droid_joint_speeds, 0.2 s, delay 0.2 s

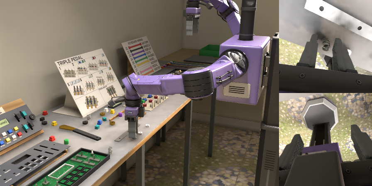R joints 141 44 86 110 87 134 -158, 334 -131 386, 0 0 -100, 0 -100 0, 94. L joints 136 86 31 117 -66 -92 -109, 410 400 26, 0 0 -100, 24 -97 0, 30. Torso joints 688. Base. Camera -162 1546 597, 41 -86 -30, -90 -43 0

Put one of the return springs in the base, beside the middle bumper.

[0.00, 0.00, 0.00, 0.00, 0.00, 0.00, 0.00, 0.00, 0.01, 0.00, 0.00, 0.00, 0.01, -0.02, 0.00, 0.90, 0.000, 0.000, 0.000, 0.00]
